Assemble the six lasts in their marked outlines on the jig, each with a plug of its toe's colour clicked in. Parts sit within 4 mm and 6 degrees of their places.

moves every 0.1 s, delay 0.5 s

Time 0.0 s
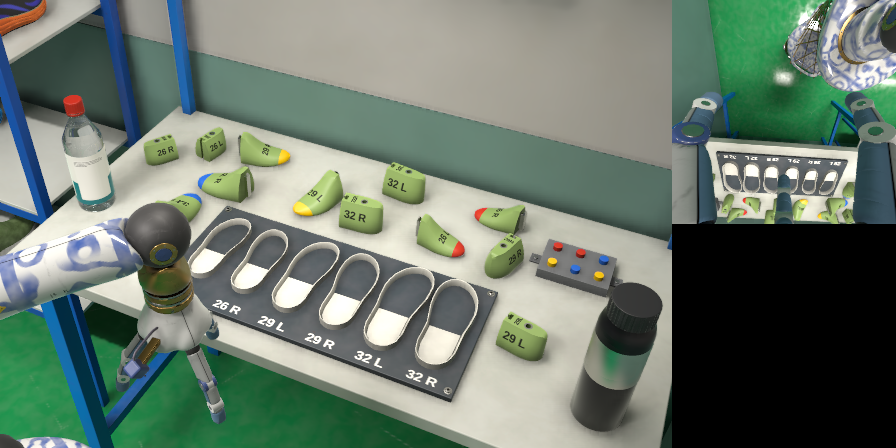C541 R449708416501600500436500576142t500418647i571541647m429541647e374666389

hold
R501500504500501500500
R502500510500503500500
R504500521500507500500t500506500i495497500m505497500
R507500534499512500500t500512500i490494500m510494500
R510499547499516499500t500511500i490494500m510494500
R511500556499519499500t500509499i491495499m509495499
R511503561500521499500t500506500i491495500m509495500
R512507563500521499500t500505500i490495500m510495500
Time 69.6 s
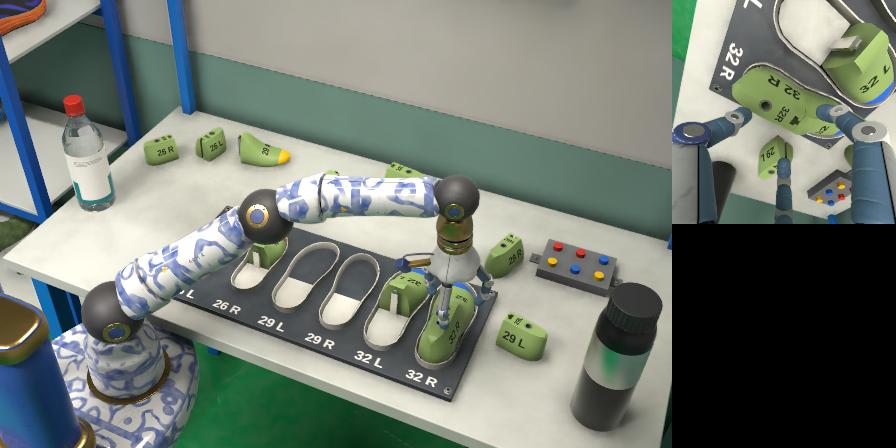C541 R553758496509600502538495592082t500451647i545523648m458524647e468713507

R472500556499490501500
R472500557499490501500
R473500558500490501500
R473500557500491501500
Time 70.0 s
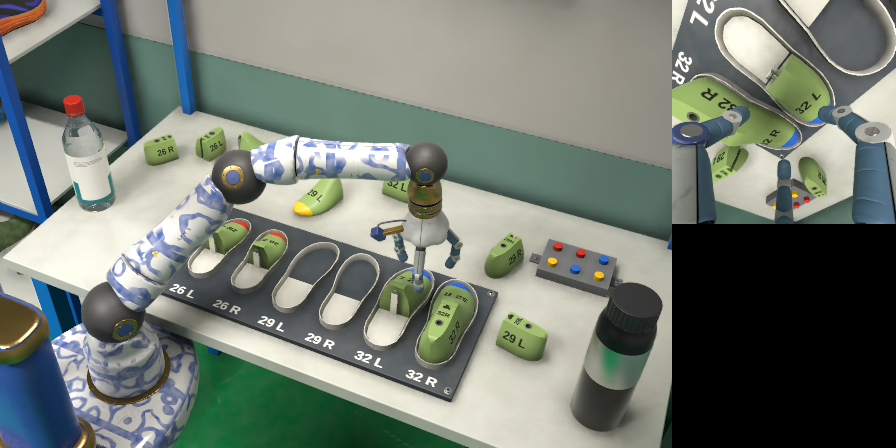C541 R541758522507600502524497597087t500449647i545526647m456526647e456705523

R473500557500491502500
R473500557500490502500
R473500557500490501500
R472499557501490501500e493514519
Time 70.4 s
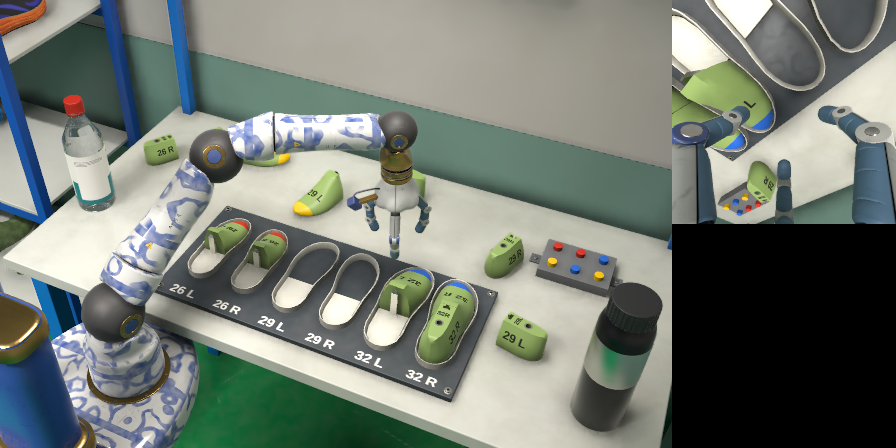C541 R529758547506600502509498600087t500449647i545526647m456526647e445702533

R472500557501490501500
R473501557500490501500
R476505550500491501500
R480510543501493501500
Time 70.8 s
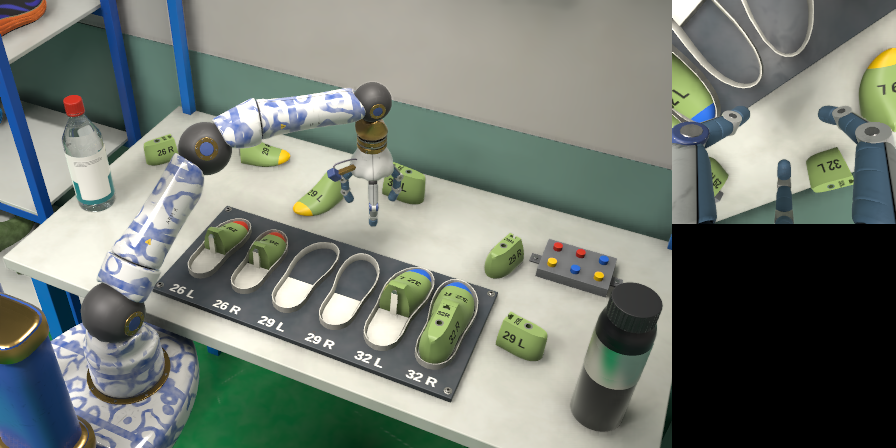C541 R518758568504600502498499600087t500449647i545526647m456526647e440704540

R486513530501495501500
R492512519501497501500
R496507508
R499503502
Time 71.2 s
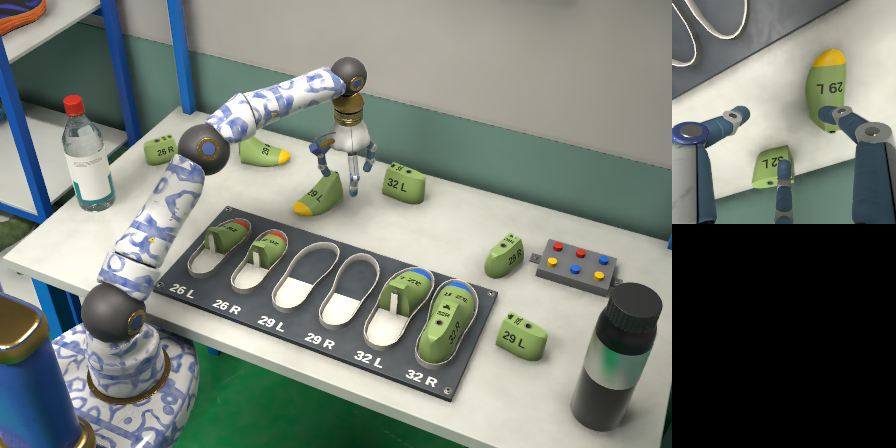C541 R505758595503600502481499598087t500449647i545526647m456526647e438711548

R500500500
hold
hold
hold
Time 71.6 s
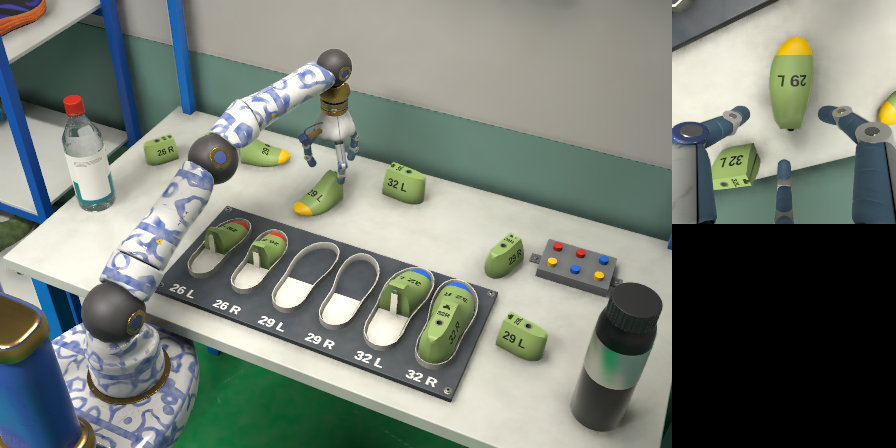C541 R498762609501600502473498596087t500449647i545526647m456526647e441719552

hold
R499508501498499501500
R499517502497499502500
R499525503496500503500
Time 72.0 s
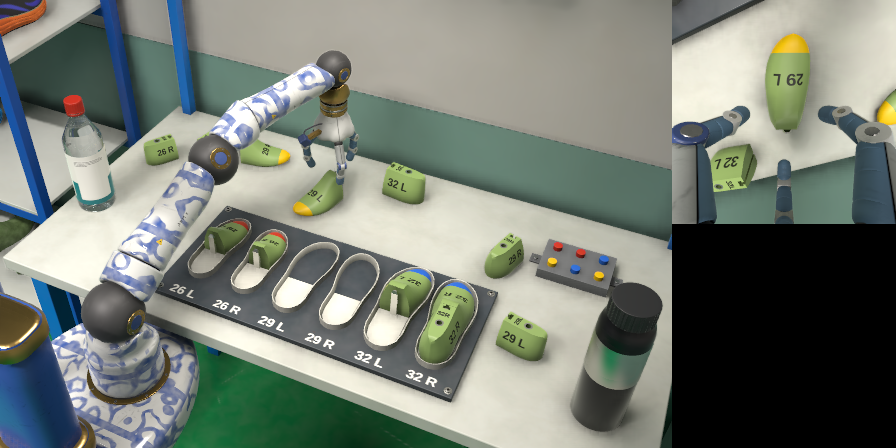C541 R498763609501600503473498596087t500449647i545526647m456526647e441719552

R499527502496500503500
R499526501497499502500
R499523500t500502500i498499500m501499500
R499516500t500504500i495497500m505497500
R500510500t500502500i498499500m501499500
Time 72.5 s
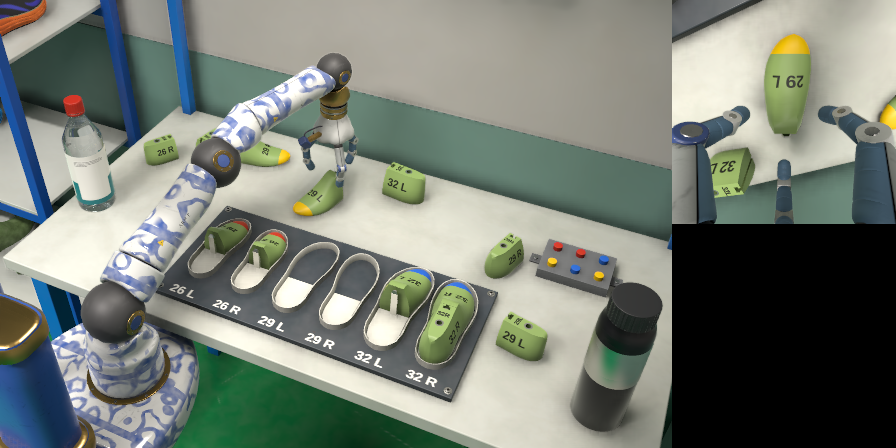C541 R498765609500600501472499596087t500449647i545526647m456526647e442722553

R501505500t500505499i494496499m506496499
Rt500499500i501501500m499500500
Ri502501500
Rt500503500i498499500m502499500
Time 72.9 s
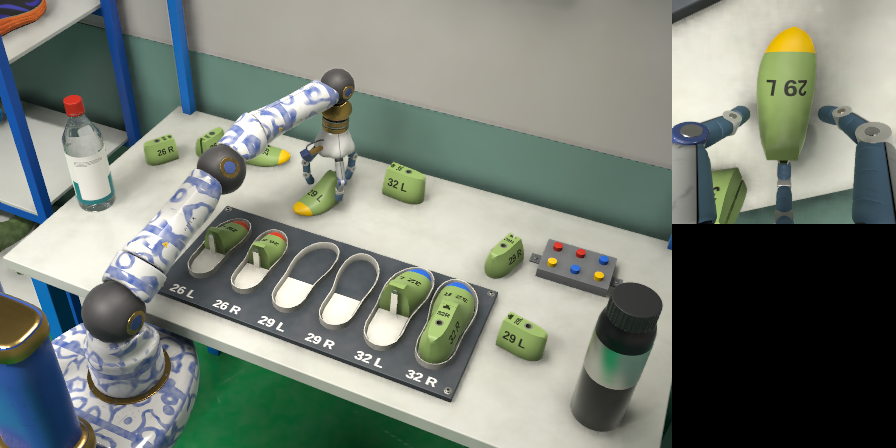C541 R497778610496600496472503596086t500449647i544526647m456526647e443727555

Rt500510500i491495500m508495500
Rt500512500i490494500m511494500
Rt500501500i500499500m507496500
Rt500505499i493493498m505497498
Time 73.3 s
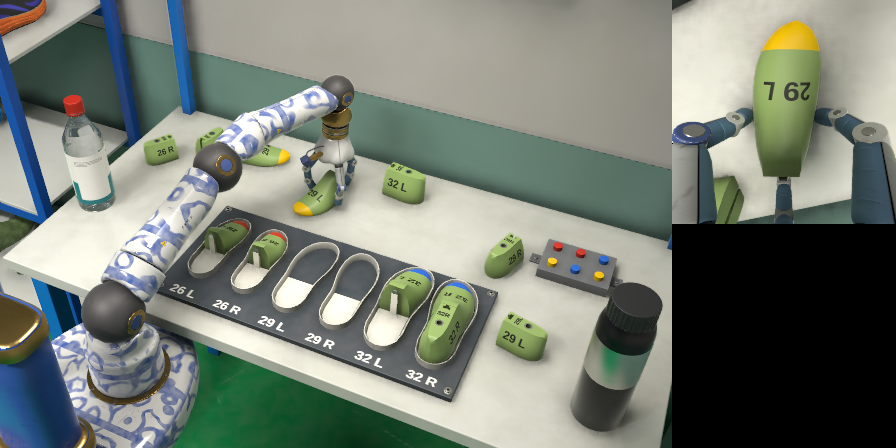C541 R497781610497600496472503596077t500453646i540523646m460523647e441727556

Rt500511497i484487495m511494496
Rt500517496i478485493m516491494
Rt500517496i480485494
Rt500521495i481480493m510494496
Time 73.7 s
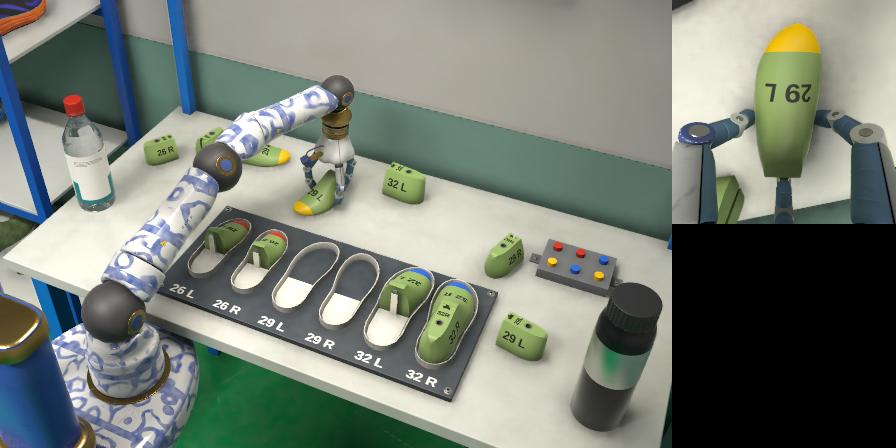C541 R497780610497600496472503596068t500457647i538524647m466519647e441727556

Ri482479493m508496497
hold
Rt500520495i482478493
hold
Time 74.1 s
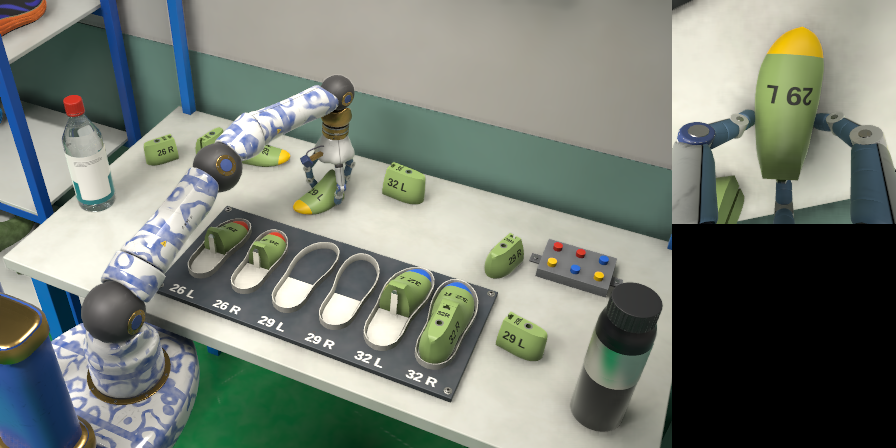C541 R497780610497600496472503596057t500458646i533525646m477513643e441727556

Ri483476493
R500501500
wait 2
R500494500i483475492m506496498
R500485498500502500500
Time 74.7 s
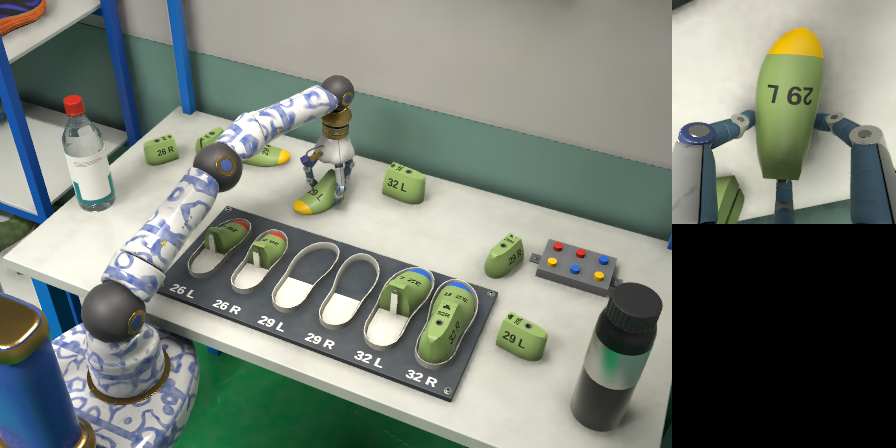C541 R497780610497600496472503596057t500458646i533525646m478513643e441727556

R499475493500507499500
R497469487499514499500
R495475479499522499500
R495486473499529499500e472469497
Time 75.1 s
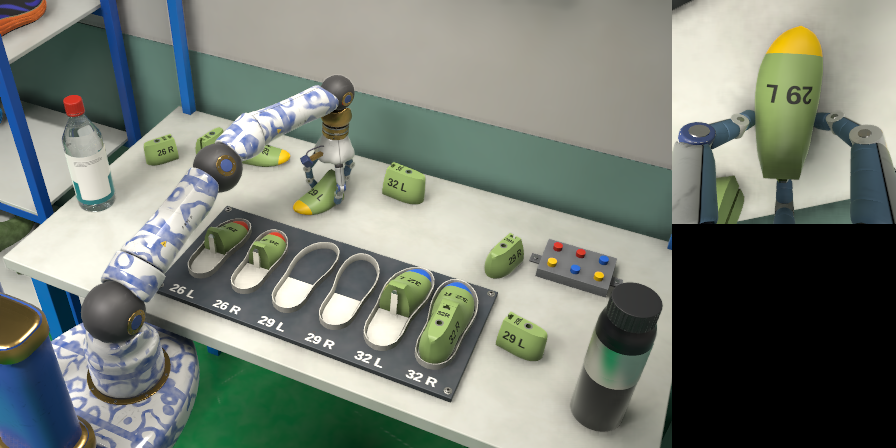C541 R497780610497600496472503596056t500458646i534524646m479513643e442727556

R493494468499534499500i482475492m504497499
R493498467498536499500
R494499466498536499500
R494499466498536498500
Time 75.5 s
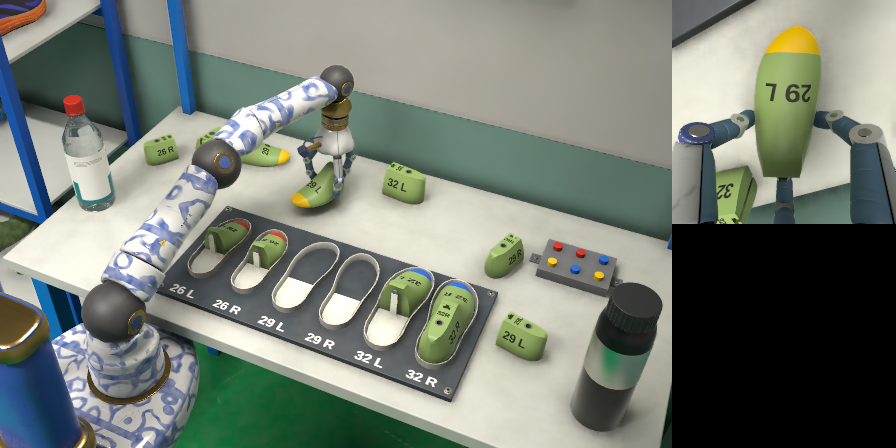C541 R497773608497600496479503598056t500458646i535523646m480513643e441722554

R493499466498536498500e478485496
R493500467498536499500e480489497
R494500467498536499500m502497499e483490497
R494499467498536499500e484491496
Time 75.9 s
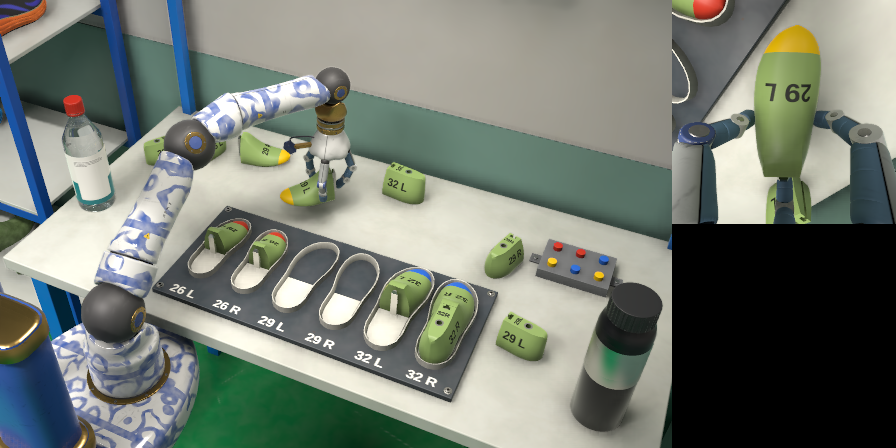C541 R495768595497600497528504596057t500458646i536523647m480513643e429710552

R493499467498536499500e485492497
R493500467498535499500e486494497
R494500467498535499500e487495498
R494499467498536499500e488497499
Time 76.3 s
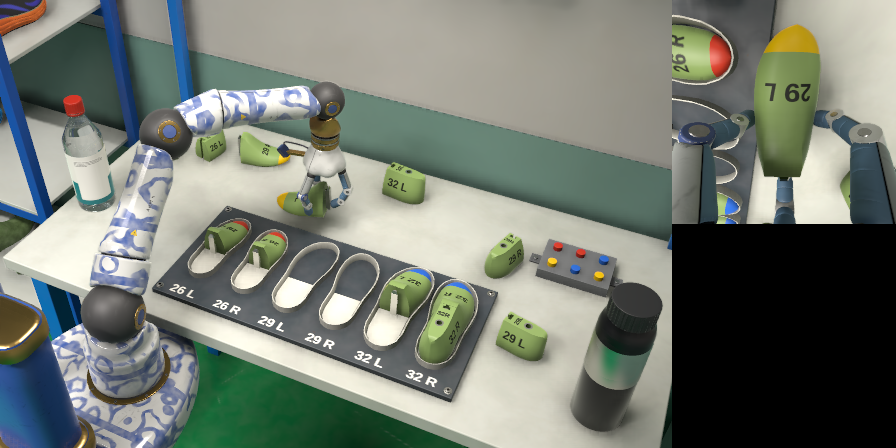C541 R492768582497600497568504573057t500458646i536522647m480513643e420702550

R494499467498537499500e489498500
R493500467498536499500e490500501
R494500467498536499500m501496499e491501503
R494499467498535499500e493503504
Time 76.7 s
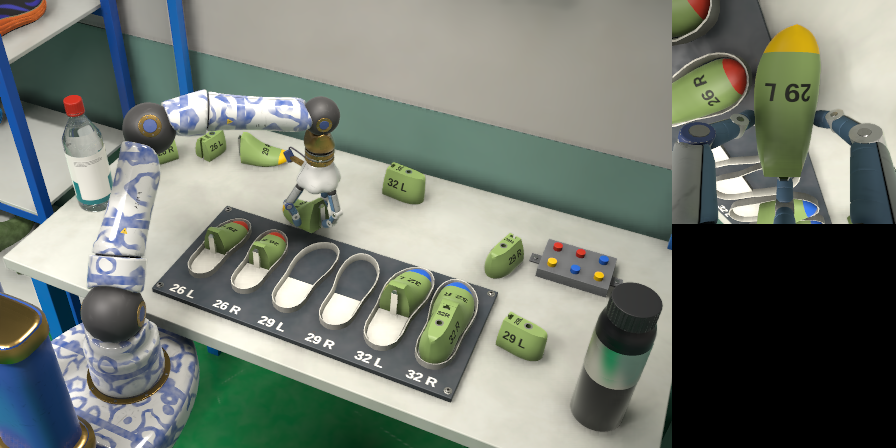C541 R489768566497600497598504522057t500458646i536522647m480513643e413698548

R494499470498532499500
R495500475499527499500
R497500483499520499500
R498500489499512500500
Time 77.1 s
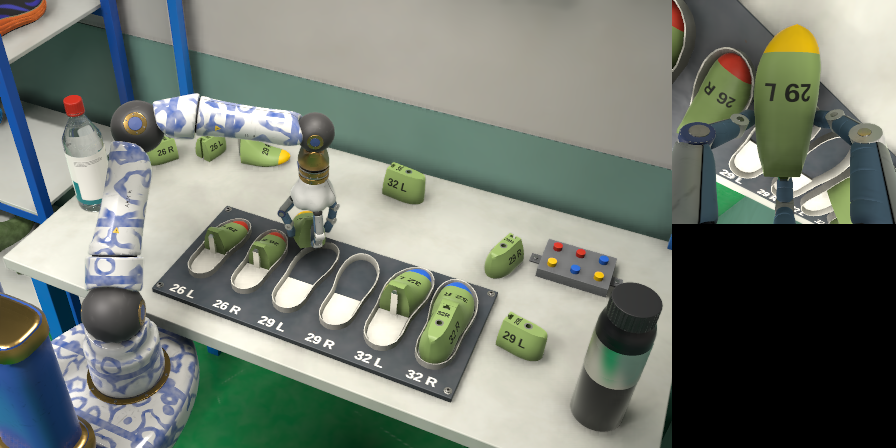C541 R487768554497600497597502475057t500458646i536522647m480513643e408697547

R499500495499505500500
hold
hold
R500499500
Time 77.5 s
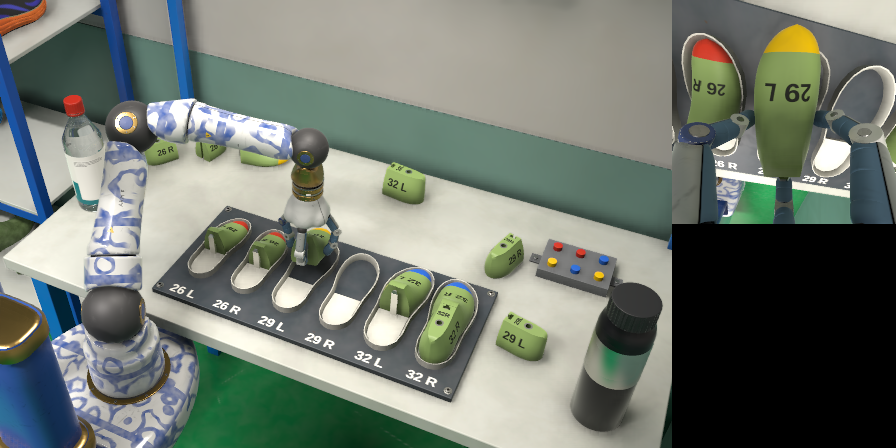C541 R485768540497600497571500430057t500458646i536522647m479512643e406698549

R500500500500500500500
R499505499500501499500
R498510499500502499500
R498513500500502499500
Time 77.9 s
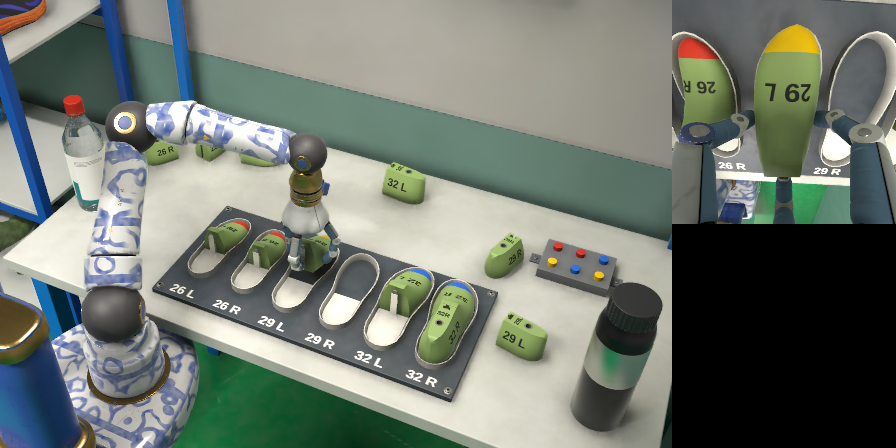C541 R484768537497600496562498422057t500458646i536522647m479512643e406699549

R499514500501502499500
R500511500m501498499
R500508499t500516497i483485495m501499500
R500504500t500505499i495494499m500499500
Rt500499500i501500500m499500500
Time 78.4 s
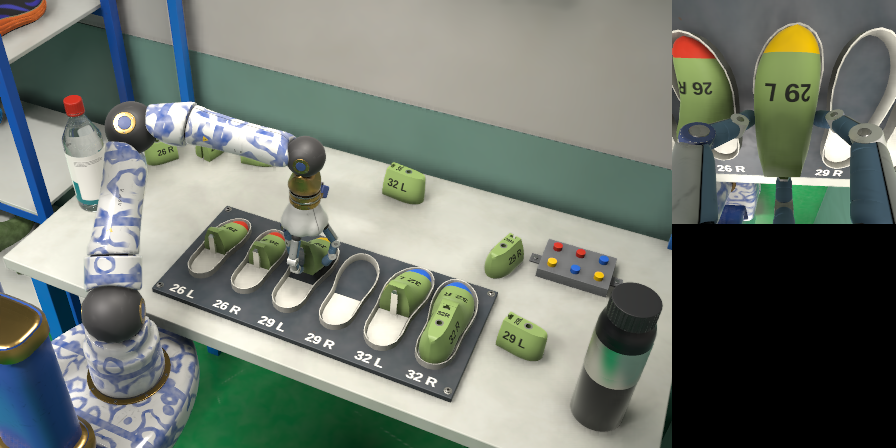C541 R484770537498600496561498421057t500458646i536522647m479512643e405699550

Rt500499500m499500500
Rt500498500i502500500m499501500
Rt500498500i502500500m498502500
Rt500495500i506501500m493504501
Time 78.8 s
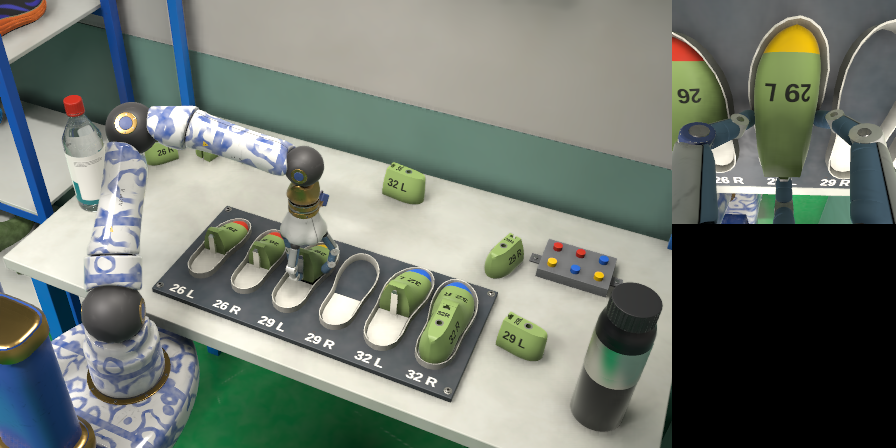C541 R484775537499600497560498420057t500458646i536523647m479512643e405700551

Rt500493500i507502500m484509502
Rt500496500i504501500m483510502
Rt500501500i501500500
Rt500502500i499499500m493504501
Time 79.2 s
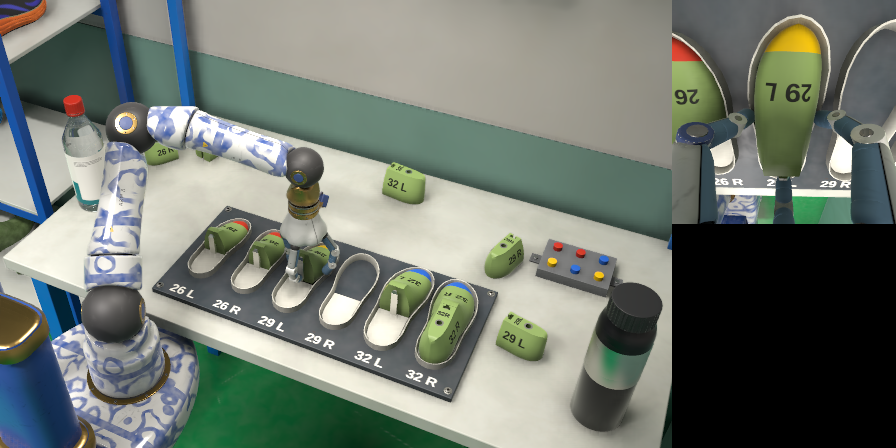C541 R484776537499600497560498420061t500455647i537525647m478512644e405700551

hold
hold
R500493500e499501502
R499485500
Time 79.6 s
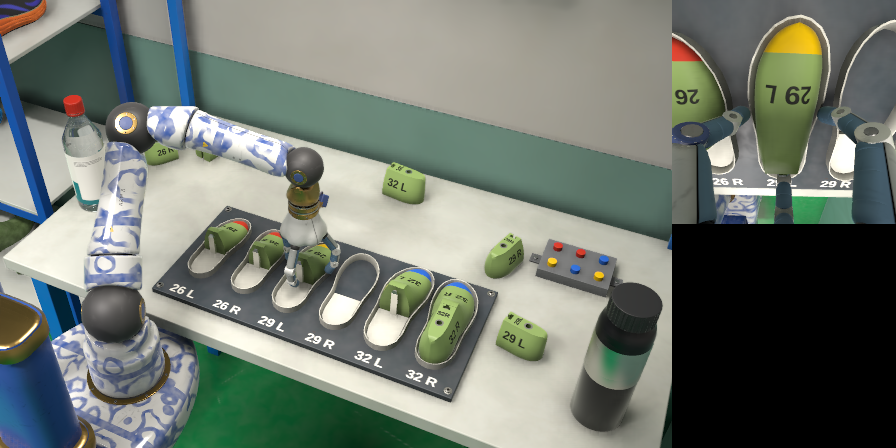C541 R484775537499600497560498420078t500449647i543526647m465520646e405700551

R497476502500499500500
R494470506500498501500t500503500i498498500m502499500
R487475515500494502500t500505500i496497500m504498500
R479485525500490502500t500505500
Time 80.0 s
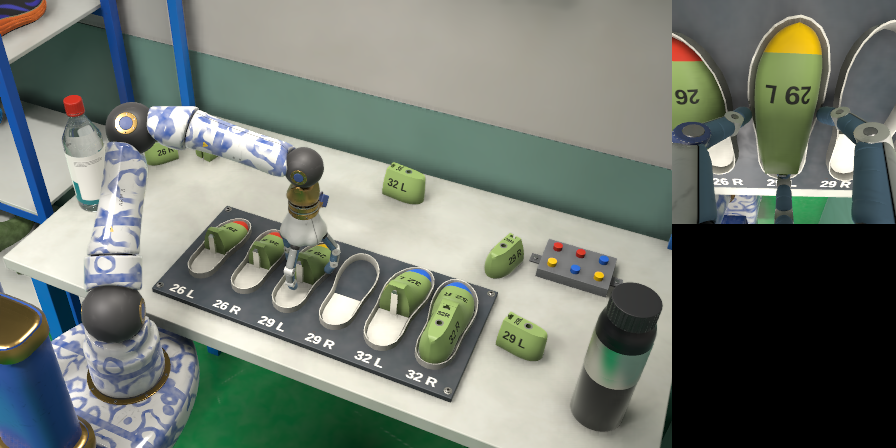C541 R484775537499600497560498420082t500451647i543525647m458524647e405700551

R470494535500486503500t500502500e473500498
R463498543501483504500t500507499i491495498m509495498e471501498
R459500547502482505500t500502499i497498499m503498499e471501497
R459500547502481505500t500501500i500501500m499500500e474500496
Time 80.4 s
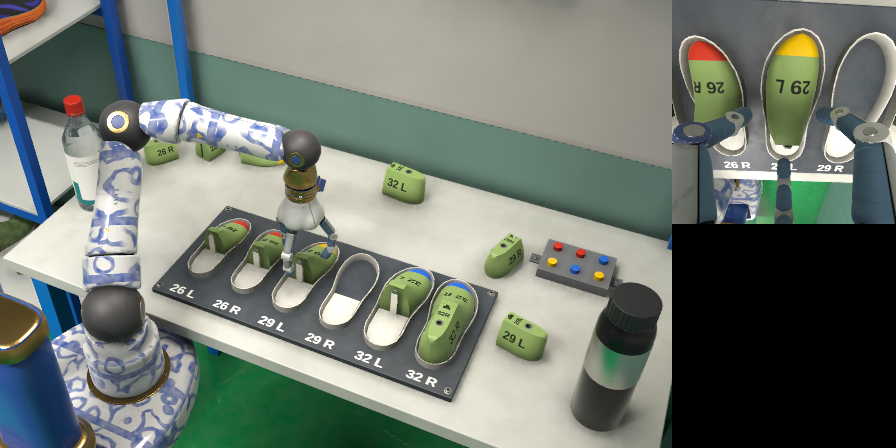C541 R482766538499600497561498421081t500451647i542525647m458524647e403698549

R459500547502481504500t500498501i503502501e477500495
R459500548502481504500e480500496
R458500548503481505500t500499500e484501497
R459500548503481505500e488503498
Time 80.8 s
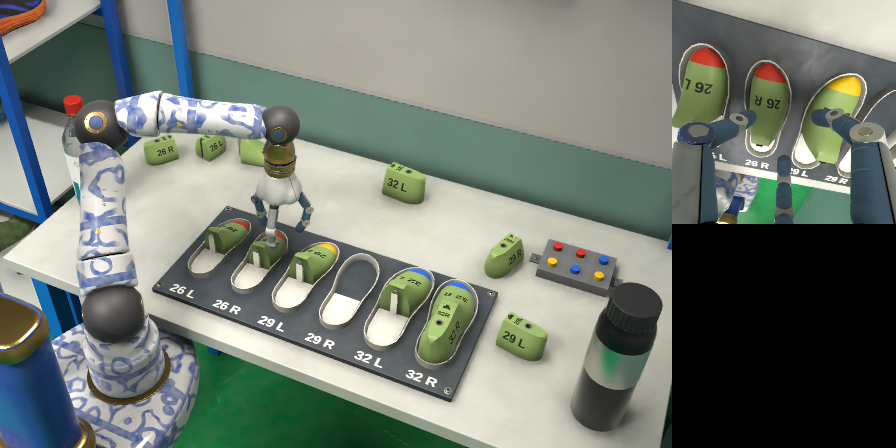C541 R468762554495600496577501437066t500458646i535520646m465520646e392698548

R459500548504481505500e491504500
R459500548504481505500e493505502
R459500547504482504500e496506505
R459500548504482504500e498507507
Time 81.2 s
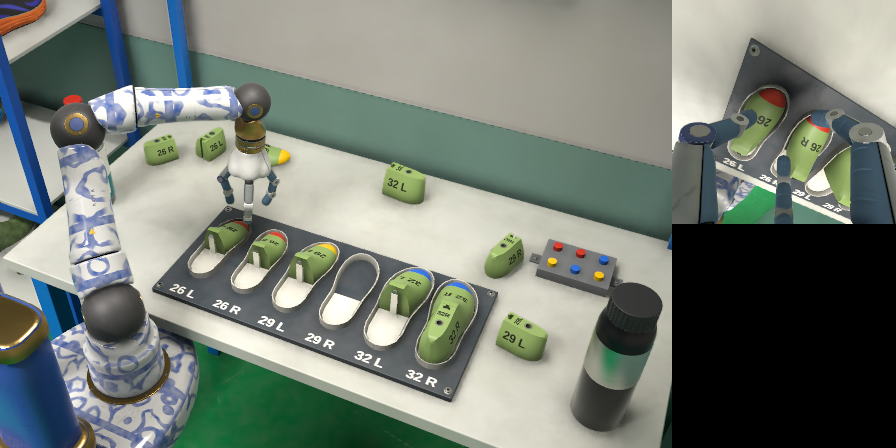C541 R450762574491599496591507460070t500457647i537522647m463521646e382698546

R459500548505481505500e501509510
R460500548505481505500e503512513
R460500548505482504500
R459500549505482504500
